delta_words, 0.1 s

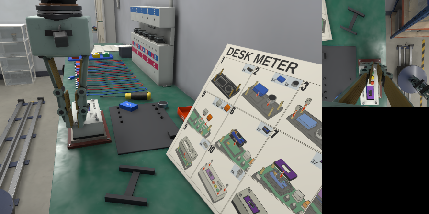R -214 266 544, 0 100 0, -99 0 -16, 15. Base. Camera 346, 1 40 92, 100 -1 0

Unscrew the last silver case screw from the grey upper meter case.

R left 5 cw 20
